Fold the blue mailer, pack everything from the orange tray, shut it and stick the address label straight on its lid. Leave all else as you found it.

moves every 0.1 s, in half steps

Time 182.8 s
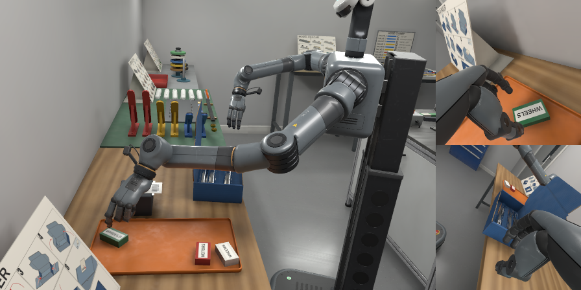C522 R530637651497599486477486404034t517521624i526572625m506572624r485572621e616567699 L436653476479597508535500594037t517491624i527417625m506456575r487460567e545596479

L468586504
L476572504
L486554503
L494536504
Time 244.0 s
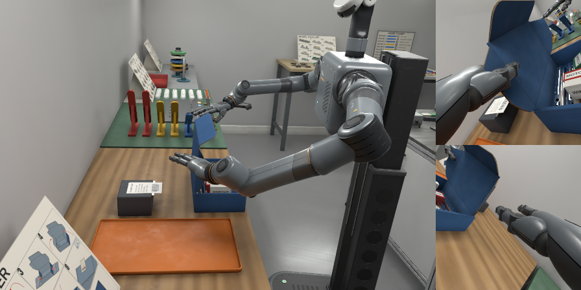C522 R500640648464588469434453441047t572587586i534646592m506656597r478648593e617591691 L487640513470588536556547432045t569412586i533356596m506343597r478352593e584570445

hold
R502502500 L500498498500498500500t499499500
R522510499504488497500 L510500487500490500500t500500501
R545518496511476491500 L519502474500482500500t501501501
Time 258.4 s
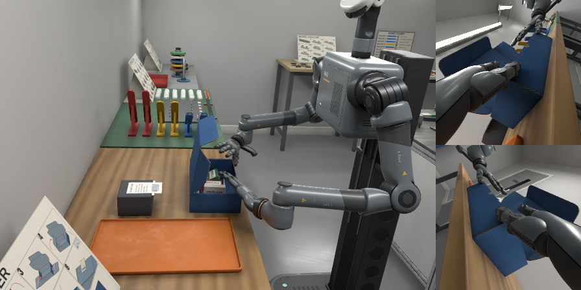C522 R512665603439565454493438422047t571587586i534646592m506656597r478648593e620620665 L516665520431565533522562425046t571413586i534355595m506344598r478353593e639630490

R512496510505496485500 L510492466502502488500t499499499
R522492517510492474500 L515484436501502477500
R521490519513492471500t501500500 L516472413502504471500t500501500
R516490517515492471500 L507464402504506468500t501501500
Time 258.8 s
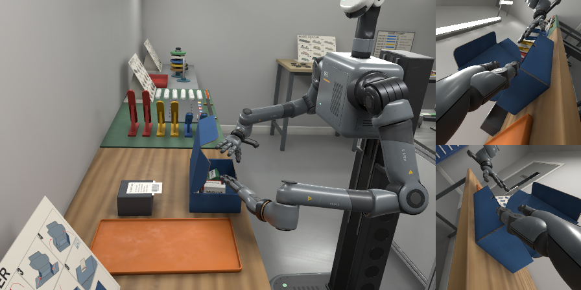C522 R516664607455578457487446417047t570587586i534646592m506656597r478648593e618612674 L520660505444575535531559425046t570412586i534355595m506344598r478353593e639627481

R508492515517492472500 L484456403502506465500
R502494513519494470500 L460452411500506466500
R500494513519494470500e449444537 L442448422501506469500
R500492513519494472500 L429448437501504471500
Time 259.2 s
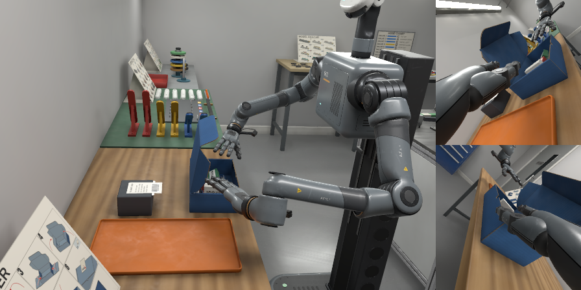C522 R517663610472590465482460410047t571587586i534646592m506656597r478648593e608600683 L513651489462584538540552424046t571413586i534355594m506344598r478353593e625620466

R500496513519494472500 L414450461500502479500
R501502511518494474500 L402456487500500487500
R501512511515496479500 L399460509499500491500
R501524511511498485500 L408466526500500494500
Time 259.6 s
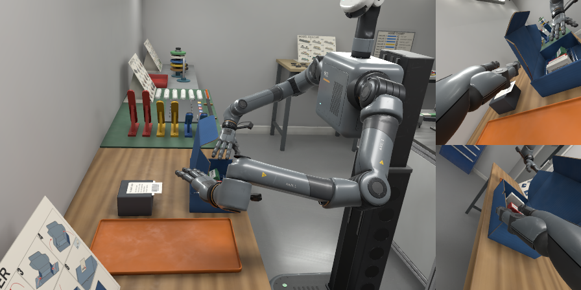C522 R518664613492597478479477405047t571587586i534646592m506656597r478648593e599595685 L491640485474588539546547424046t571413586i534355594m506344598r478353593e601613462

R502530507 L442480551499500496500
R501526502 L476492566
R502514501 L495498544
L502498515
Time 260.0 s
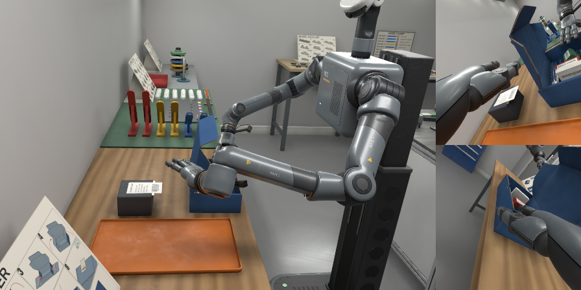C522 R518669614494598479479478405047t571587586i534646592m506656597r478648592e598597684 L485638494475589538546546424046t571413586i534355594m506344598r478353593e593612465

hold
hold
hold
R502502501r500499502 L501500504
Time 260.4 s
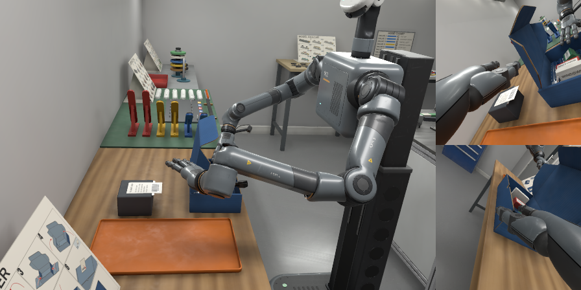C522 R518669614494598479479478405047t571587586i534646592m506656597r478648592e598597684 L485638494475589539546546424046t571413586i534355594m506344598r478353593e593613465

R502506499 L504498516
R501510498 L506498527
L504498535500504500500e502502501
R502508501r500497505 L500500535500508500500
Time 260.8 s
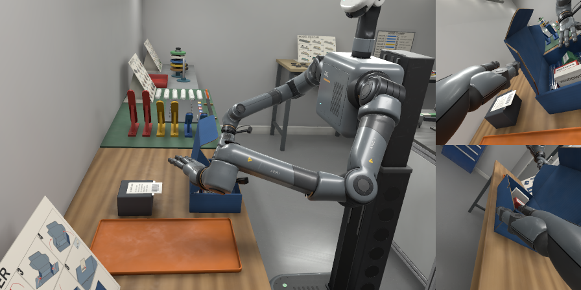C522 R518669614493597478479477405047t571587586i534646592m506656597r477650590e598597684 L486638500476589539545546423046t571413586i534355594m506344598r478353593e594613466

L497502539500514500500
Rr500496506 L500504542500518500500
Rr501495506 L503502545500518500500t501500501
Rr501495507 L507502544500516500500
